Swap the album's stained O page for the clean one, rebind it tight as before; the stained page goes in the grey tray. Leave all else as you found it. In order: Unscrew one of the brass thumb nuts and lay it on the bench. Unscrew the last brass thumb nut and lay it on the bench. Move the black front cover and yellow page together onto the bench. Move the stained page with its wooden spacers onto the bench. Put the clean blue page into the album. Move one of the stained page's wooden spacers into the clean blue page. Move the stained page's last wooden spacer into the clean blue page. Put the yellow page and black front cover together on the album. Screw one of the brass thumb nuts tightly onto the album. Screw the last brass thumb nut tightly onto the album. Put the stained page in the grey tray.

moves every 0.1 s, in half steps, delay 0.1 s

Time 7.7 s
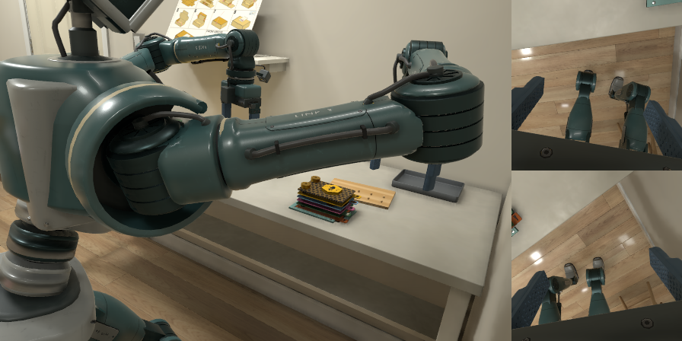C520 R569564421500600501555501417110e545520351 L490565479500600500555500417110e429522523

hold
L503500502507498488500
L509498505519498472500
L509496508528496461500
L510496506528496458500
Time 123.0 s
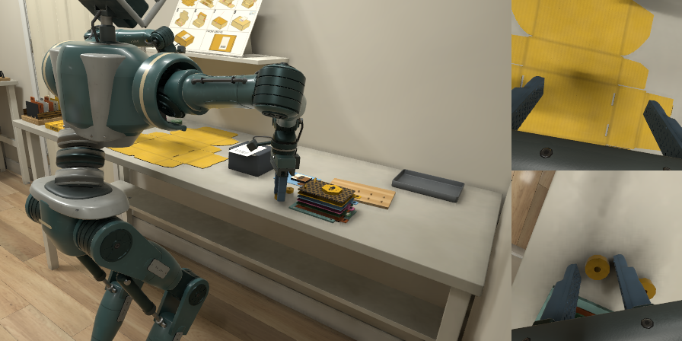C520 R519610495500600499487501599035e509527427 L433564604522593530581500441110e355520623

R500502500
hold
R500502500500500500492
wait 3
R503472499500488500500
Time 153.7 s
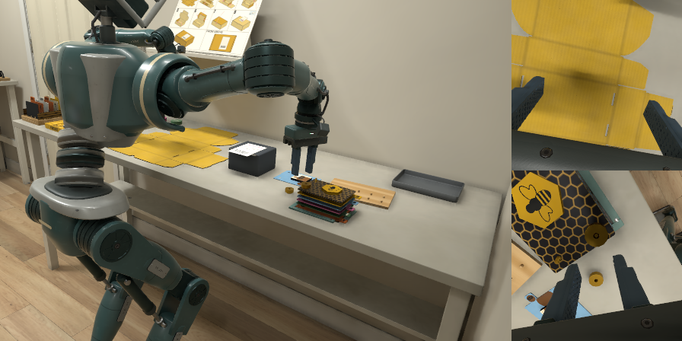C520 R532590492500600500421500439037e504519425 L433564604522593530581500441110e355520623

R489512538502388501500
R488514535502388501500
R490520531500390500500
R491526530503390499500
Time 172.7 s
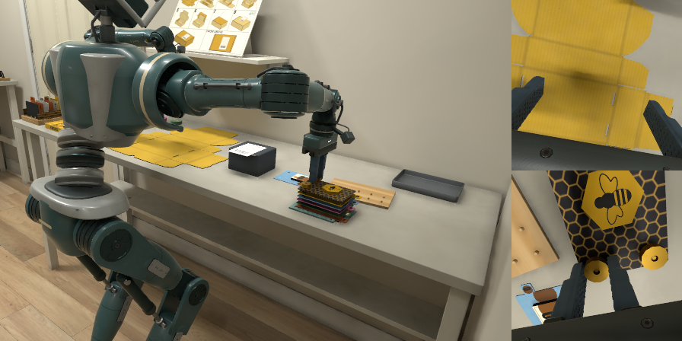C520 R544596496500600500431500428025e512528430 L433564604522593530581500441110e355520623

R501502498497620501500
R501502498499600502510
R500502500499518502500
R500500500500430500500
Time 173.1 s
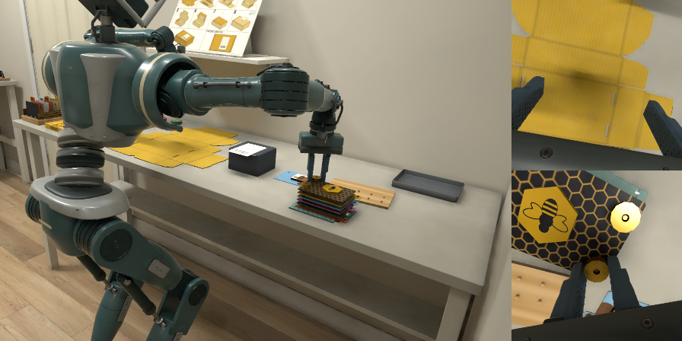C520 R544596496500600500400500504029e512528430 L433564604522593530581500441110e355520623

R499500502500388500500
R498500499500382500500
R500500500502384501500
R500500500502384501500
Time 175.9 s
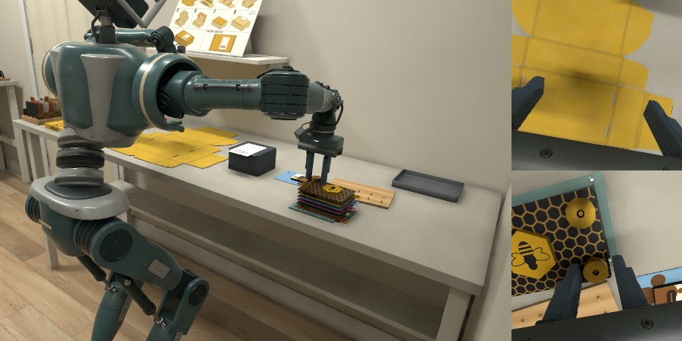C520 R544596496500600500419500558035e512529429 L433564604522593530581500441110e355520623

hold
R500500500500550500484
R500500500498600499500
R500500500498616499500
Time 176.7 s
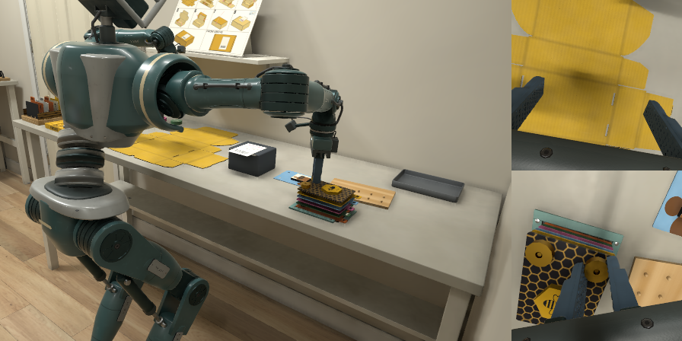C520 R544596496500600500520500598024e511528429 L433564604522593530581500441110e355520623

R500500500500616500504
R500500500500618500500e500504500
R500500500497618501500
R500500500497618501500
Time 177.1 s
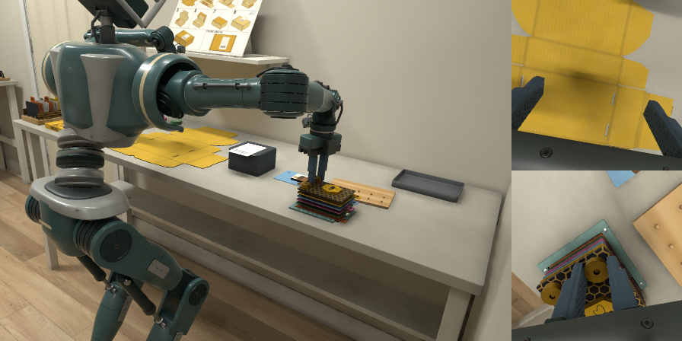C520 R544596496500600500589500546024e511528429 L433564604522593530581500441110e355520623

R500500500500618500500
R500500500500618500500
R500500500499620502500
R500502500499618502500
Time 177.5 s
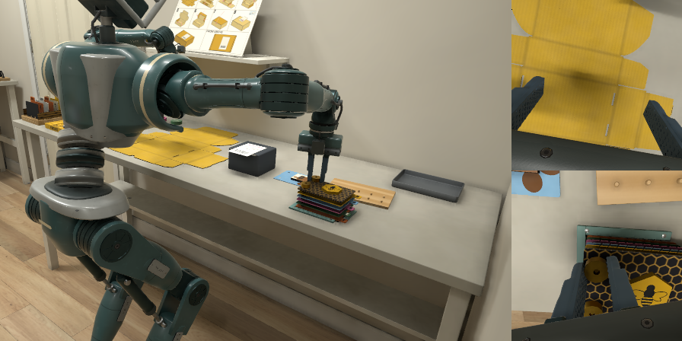C520 R544596496500600500591500459024e511528429 L433564604522593530581500441110e355520623

R500502500499618502500
R502500501500618500500
R502500501500618500500
R502500501500618500500
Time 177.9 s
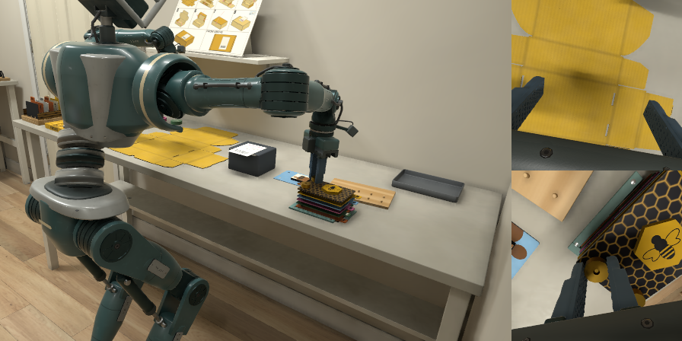C520 R544596496500600500525500403024e512528430 L433564604522593530581500441110e355520623

R503500499500618500500
R501502498500616500500
R500502500497618501500
R500500500497618501500
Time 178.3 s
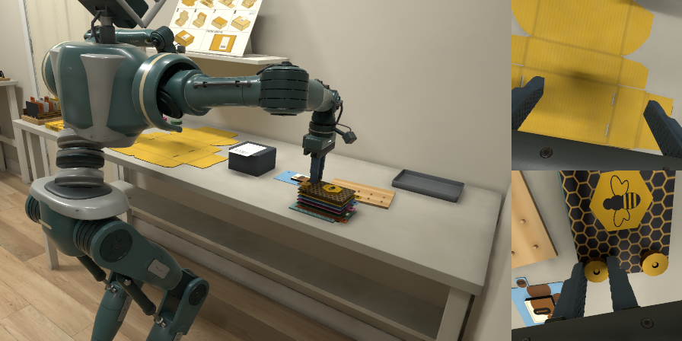C520 R544596496500600500440501420024e511527430 L433564604522593530581500441110e355520623

R500502500499618502500e502506501
R500502500499618502500
R500502500499600502511
R498502499500518500500
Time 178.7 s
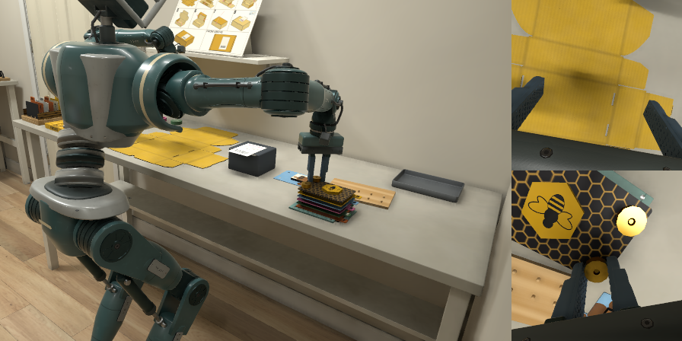C520 R544596496500600500400500496024e512528430 L433564604522593530581500441110e355520623

R500500500500430500500
R500498500502390501500
R500500500502384501500
R500500500500384500500
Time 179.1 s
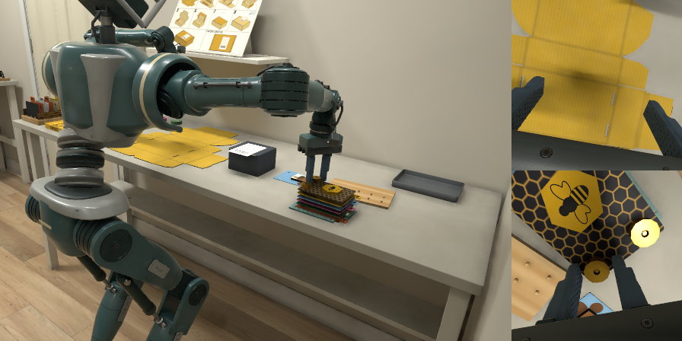C520 R544597496500600500414500449035e512528430 L433564604522593530581500441110e355520623

R500500500500382500500
R500500500502382501500
R500500500502382501500
R500500500500382500500
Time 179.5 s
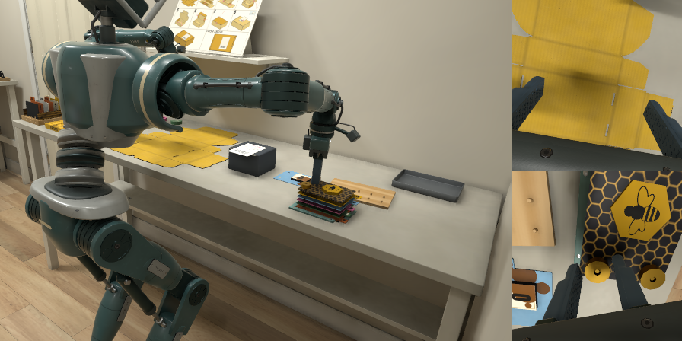C520 R544597496500600500486500401035e512528430 L433564604522593530581500441110e355520623

R500500500500382500500
R500500500502382501500
R500500500502384501500
R500500500503382499500
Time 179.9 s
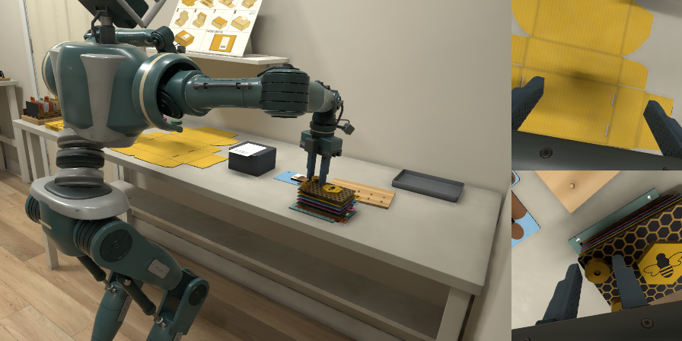C520 R544597496500600500569500427035e512528430 L433564604522593530581500441110e355520623

R500500500503382499500
R500500500500382500500
R500500500500384500500
R500500500500382500500
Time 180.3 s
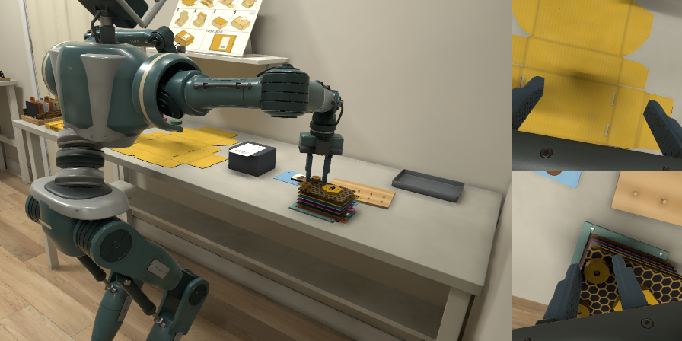C520 R544597496500600500600500508035e512528430 L433564604522593530581500441110e355520623

R500500500501382498500e499508497
R500500500503382499500
R500500500502382501500
R500500500500382500500
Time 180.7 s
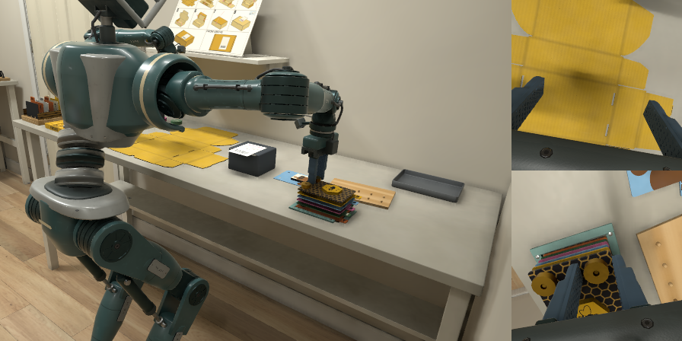C520 R544597496500600500556500583035e512529429 L433564604522593530581500441110e355520623

R500500500500382500500
R500500500500384500500
R500500500502382501500
R500500500502382501500
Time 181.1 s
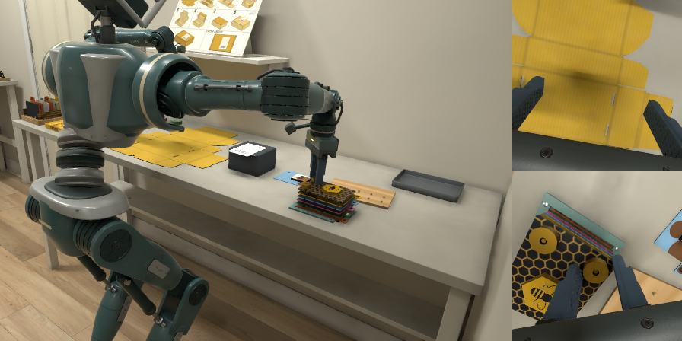C520 R544597496500600500470500595035e512530430 L433564604522593530581500441110e355520623

R500500500503398499484
R500500500500482500500
R500500500498570499500
R500500500498610499500
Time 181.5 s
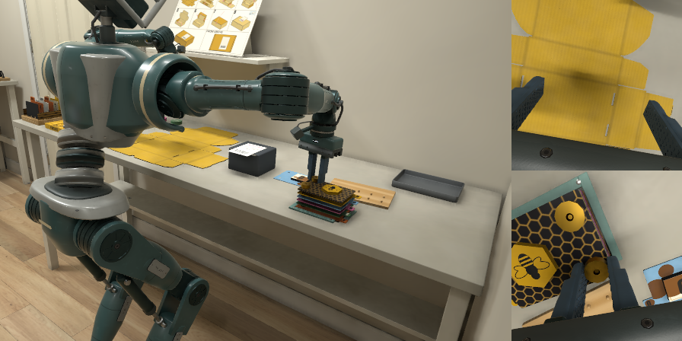C520 R544597496500600500437500577024e512529430 L433564604522593530581500441110e355520623

R500500500500618500500
R500500500500620500493
R500500500497620501504
R500500500497616501500
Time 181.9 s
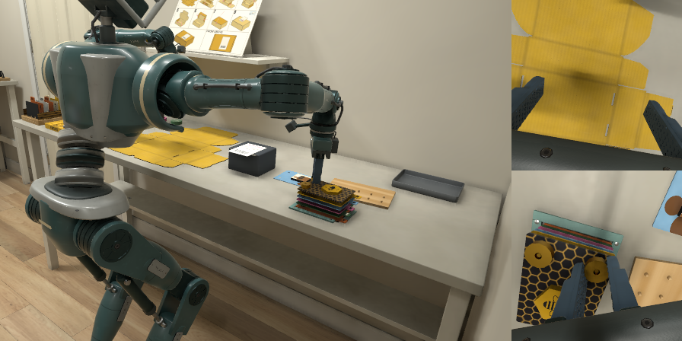C520 R544597496500600501521500598024e511529429 L433564604522593530581500441110e355520623

R500500500497616501500
R500500500498618499500
R500500500498620499500
R500500500497618501500
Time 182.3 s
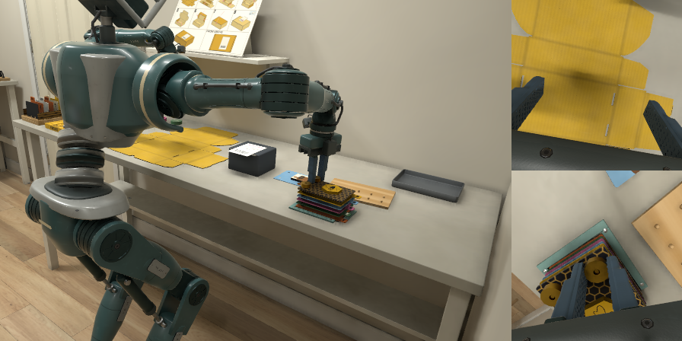C520 R544597496500600500589500545024e512528430 L433564604522593530581500441110e355520623

R500500500499618502500
R500500500500618500500e499508497
R500500500500618500500
R500500500499618502500
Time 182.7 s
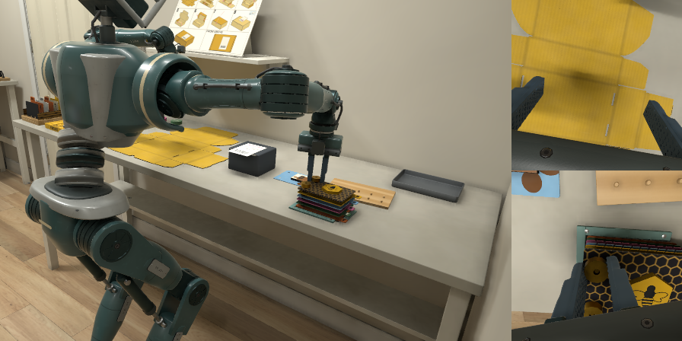C520 R544597496501600500591499458024e512529429 L433564604522593530581500441110e355520623

R500502500499616502500
R500502500499618502500
R500500500500620500500
R502500501500620500500
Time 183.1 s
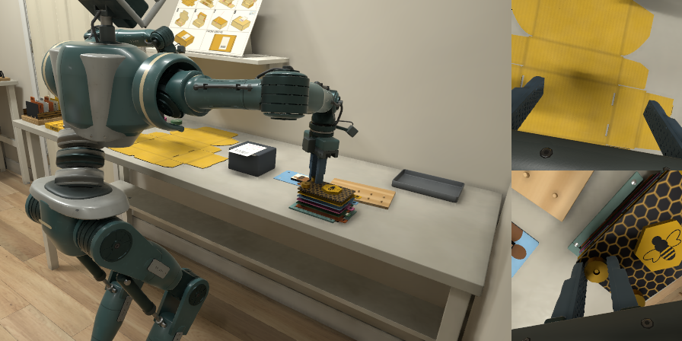C520 R544597496500600500525500403024e512529430 L433564604522593530581500441110e355520623

R502500501500620500500
R500500500500620500500
R500500500500612500490
R500500500499570502490
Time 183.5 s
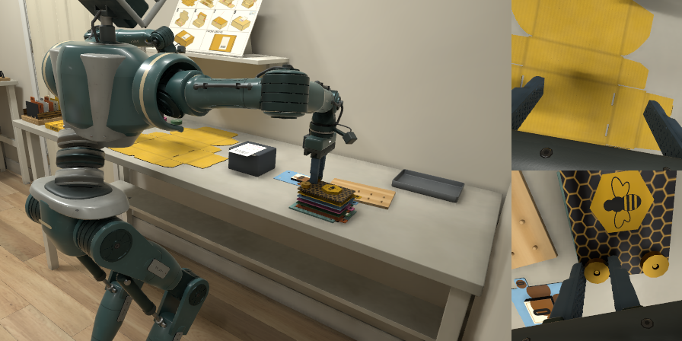C520 R544597496500600500440500420026e512528430 L433564604522593530581500441110e355520623

R500500500500526500490
hold
hold
R500500500500500500504
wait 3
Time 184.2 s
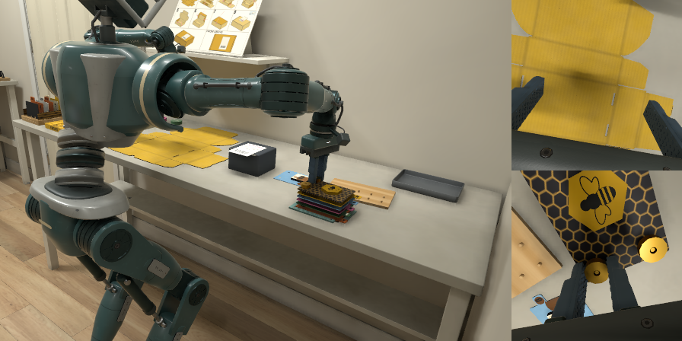C520 R544597495500600500425500434024e512528430 L433564604522593530581500441110e355520623

hold
R500500500498544499500
R500500500498588499500
R500500500500604500490
R500500500500598500490
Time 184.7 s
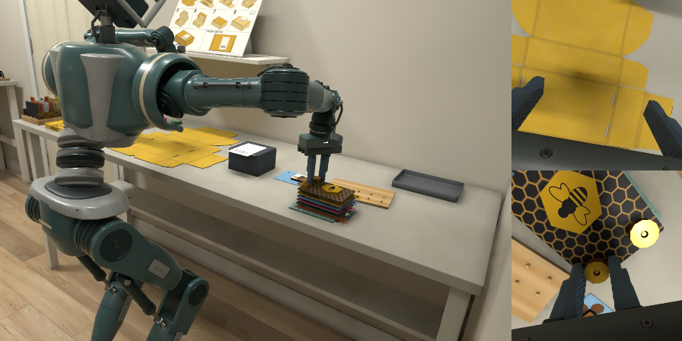C520 R544597495500600500405500469026e512528430 L433564604522593530581500441110e355520623

R502500501499562502490
R502500501500522500513
hold
R500498500
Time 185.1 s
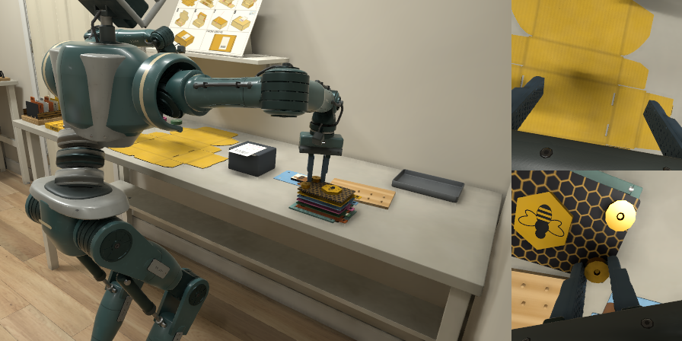C520 R544597496500600500400500506030e512528430 L433564604522593530581500441110e355520623

hold
hold
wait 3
R500482500500498500531
R500466504500488500500
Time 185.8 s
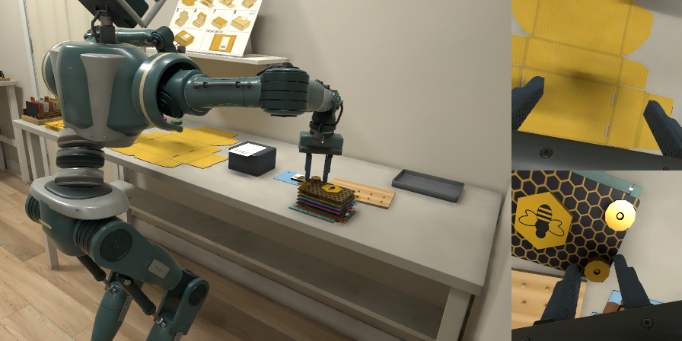C520 R544596496500600500400500506037e512528430 L433564604522593530581500441110e355520623

R499466525502458497500
R497476547506428494500
R495490558507410492500
R493496561505402491500
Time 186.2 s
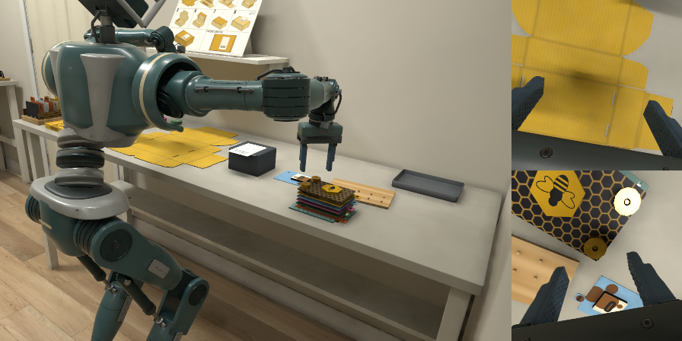C520 R543590501502600503403503476068e513531431 L433564604522593530581500441110e355520623

R493500561505398489500
R492504559504396486500
R493506557502398485500
R495510555500398484500
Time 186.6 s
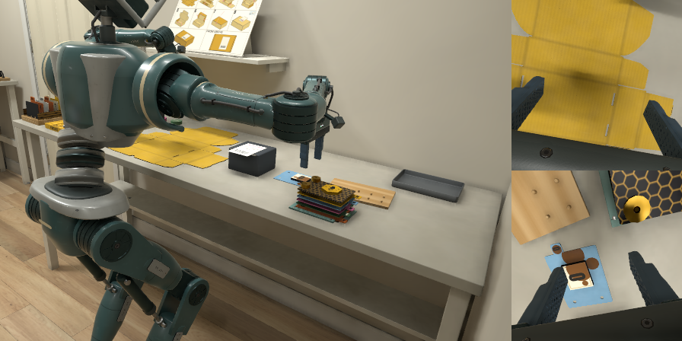C520 R542590514506599509448511416068e518542438 L433564604522593530581500441110e355520623

R496516553501400482500
R494522552500400481500
R494530548497398477500
R496540542497400477500
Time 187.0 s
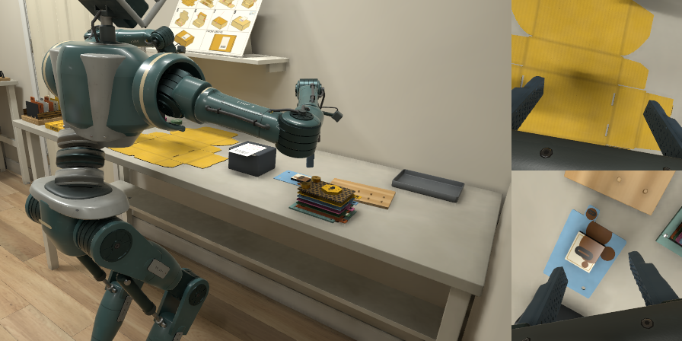C520 R541593526511598515523512403068e521552445 L433564604522593530581500441110e355520623

R497546528496414479500
R498546515497432482500
R499526506499462490500
R500508500499486497500
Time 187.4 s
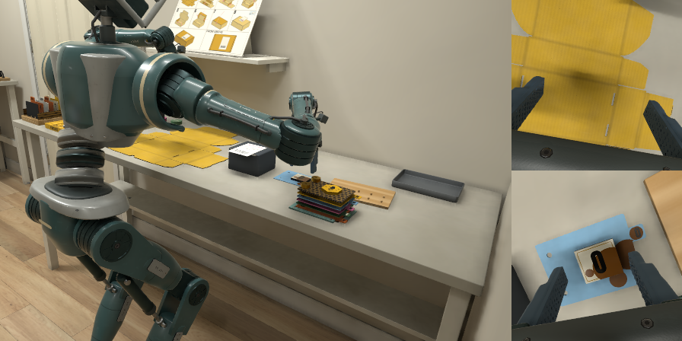C520 R540602533515597520578501438068e522557448 L433564604522593530581500441110e355520623

hold
hold
hold
R500500500
R500508500
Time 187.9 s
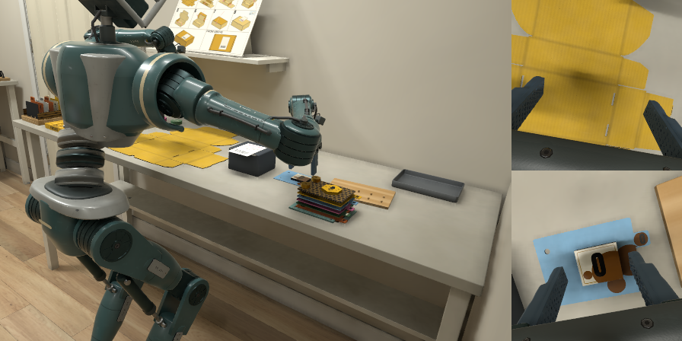C520 R540604533514597521582500443068e522557448 L433564604522593530581500441110e355520623

R500522500
R500530500
R500526500
R498518499500500500477
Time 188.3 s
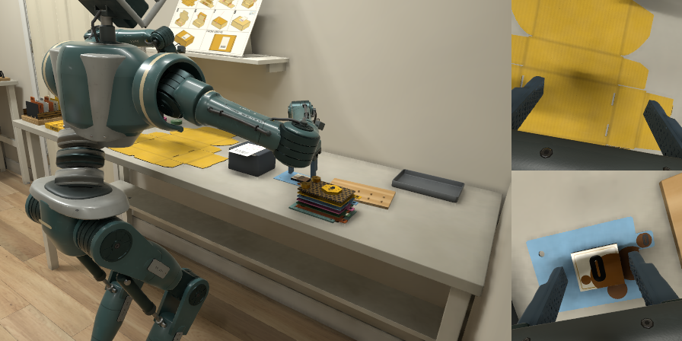C520 R540608533514597521582500443068e521558448 L433564604522593530581500441110e355520623

R500508500
R500504500
hold
hold
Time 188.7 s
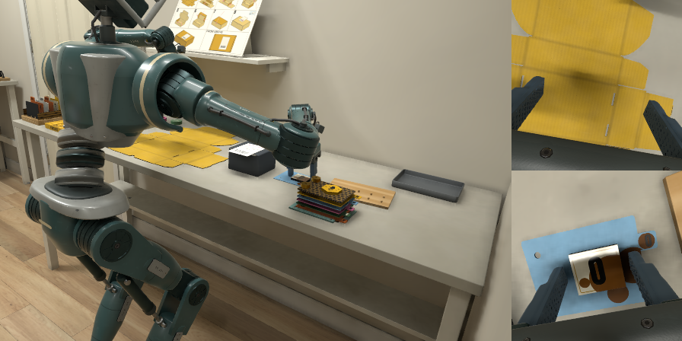C520 R540610533515597521582500443068e521558448 L433564604522593530581500441110e355520623

hold
hold
hold
hold
R501478498500502500491
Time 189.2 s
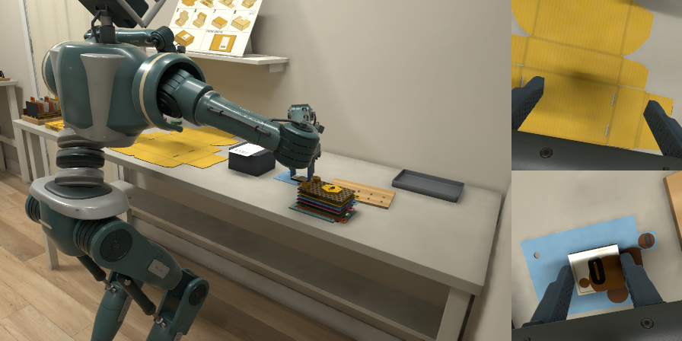C520 R540610533515597521582500443051e521558448 L433564604522593530581500441110e355520623

R507454497500504500500
R523432493500508500500
R542420486500512500500
R564426476500514500500
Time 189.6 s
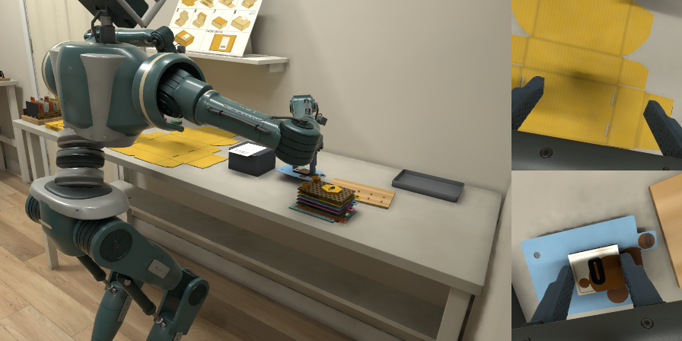C520 R542601532515597520580500440051e522556447 L433564604522593530581500441110e355520623

R580444469500514500500
R592460465500516500500
R596474462498516499500e507490511
R600484463498516499500
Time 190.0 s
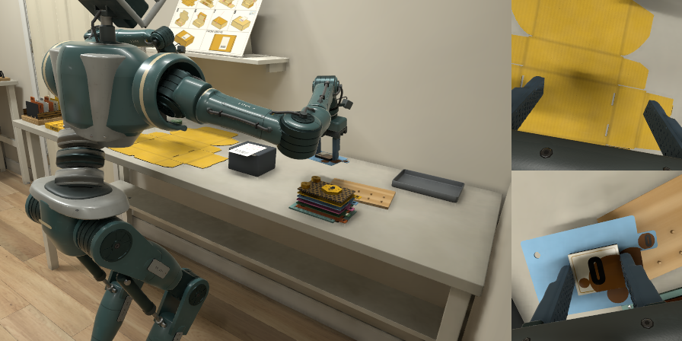C520 R559588525517597519573501431051e522552448 L433564604522593530581500441110e355520623

R600490463499516497500
R597498463499514497500
R592502465499512497500
R570508473499510497500
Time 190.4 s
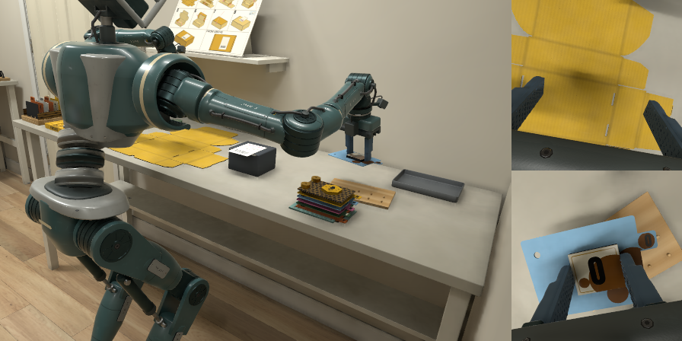C520 R581585517519597517564501423051e524553453 L433564604522593530581500441110e355520623

R548512482499508497500
R523510493
hold
R500500500
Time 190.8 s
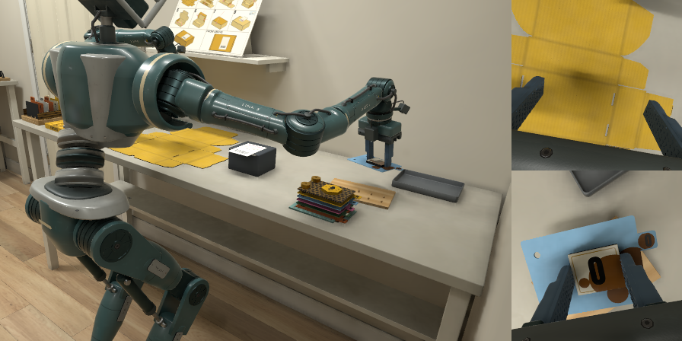C520 R592587513521597515560500420051e526554457 L433564604522593530581500441110e355520623

hold
hold
B499498501
B498494503
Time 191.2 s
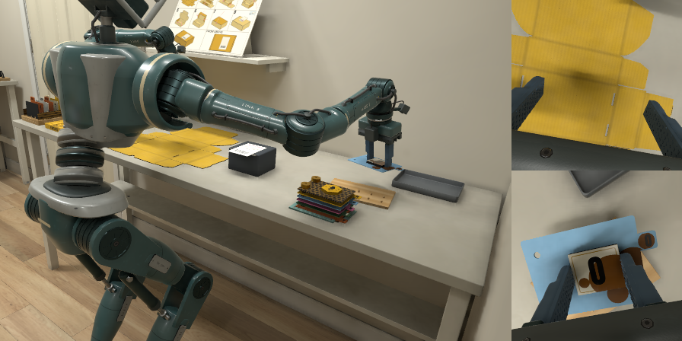C520 R592587513521597515560500420051e526554457 L433564604522593530581500441110e355520623

B497490506
B497486509
B496482511
B495479513
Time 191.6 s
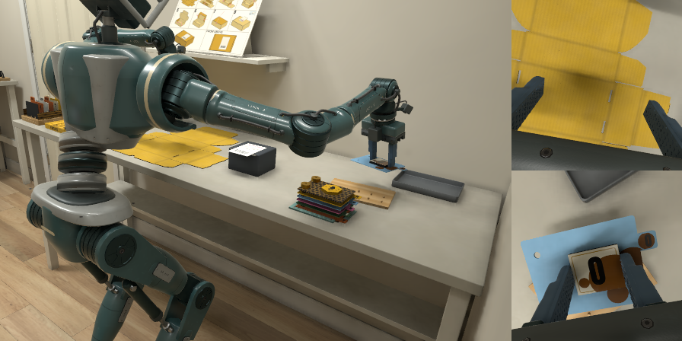C520 R595587513521597516561500421051e529554456 L434564601522593530582500443110e355520619

B494476515
B493473517
B493470518
B492467519
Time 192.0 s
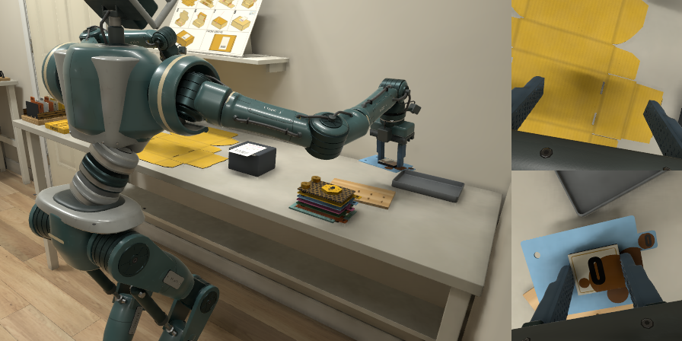C520 R601587513520597517565500424051e538554454 L437564593520593531585500447110e357520608

B492465521
B492464522
B492464522
B491463522
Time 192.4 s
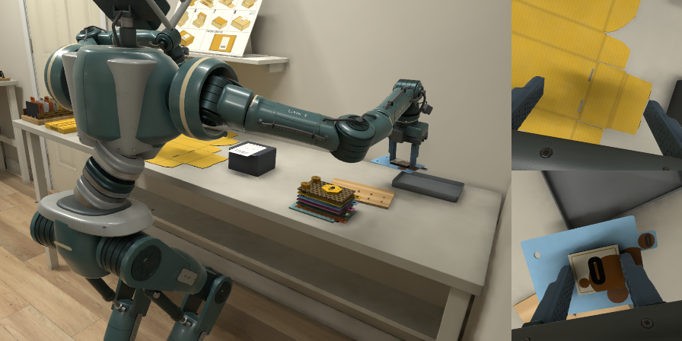C520 R611587514519597518570500429051e551554451 L441564583518593533588500452110e360520594

B491463523
B491462523
B492463522
B492464522
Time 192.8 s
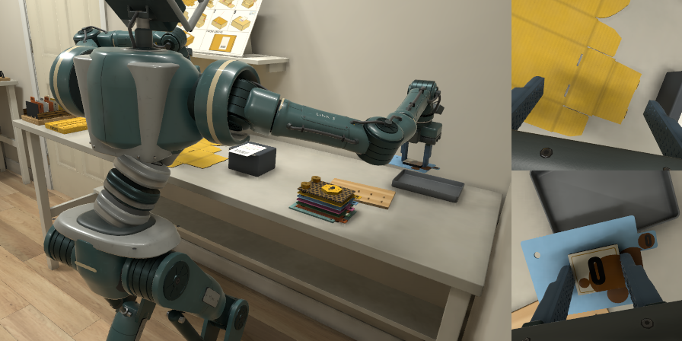C520 R621587516517597519575500434051e565554449 L447564573516593534591500459110e365520578

B492467521
B492468520
B493471517
B494473516
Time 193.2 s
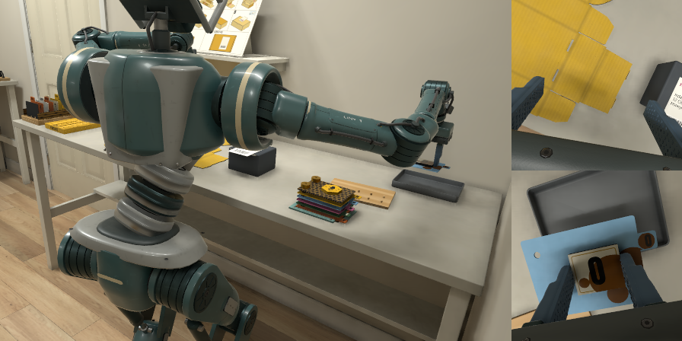C520 R629587518516597520579500438051e578554448 L452564564514593535593500464110e370520563

B495477514
B495480512
B496483510
B497487508
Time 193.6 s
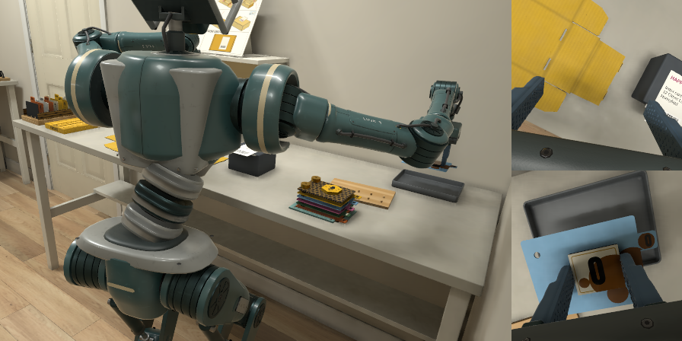C520 R635587520515597521581500442051e588554447 L456564559512593535595500468110e375520554

B498491506
B498496503
hold
hold
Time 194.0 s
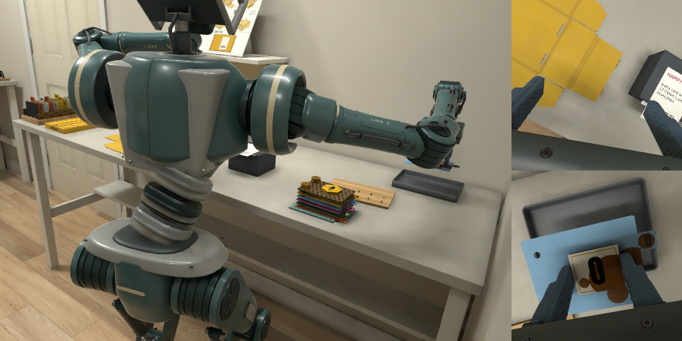C520 R637587521515597521582500443051e592554447 L457564557511593536595500470110e377520550

hold
hold
hold
R496508502
R494522506
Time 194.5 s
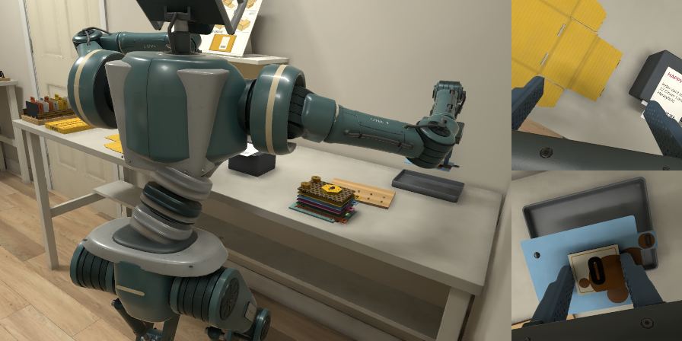C520 R637587521515597521582500443051e591554447 L457564557512593536595500470110e377520550

R495538504
R496548502
R497544501
R500534500
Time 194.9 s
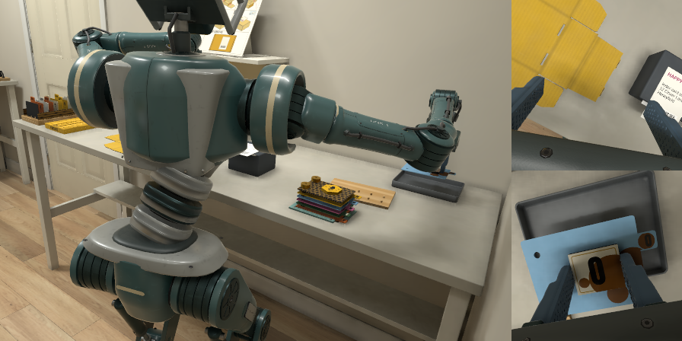C520 R636595522515597521582500443051e591556446 L457564557512593536595500470110e377520550

R500518500
hold
hold
hold
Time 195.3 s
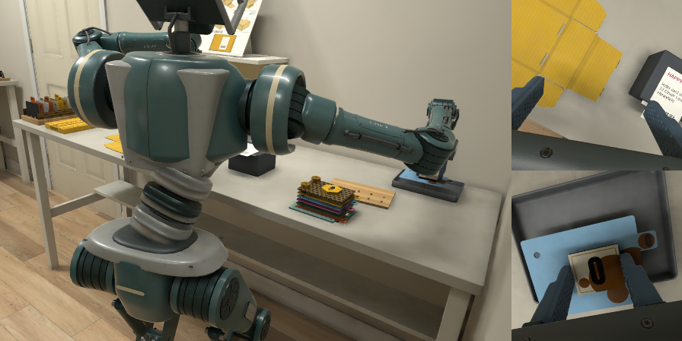C520 R636599522515597521582500443051e591557446 L457564557512593536595500470110e377520550

hold
hold
R502498501
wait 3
R512500514
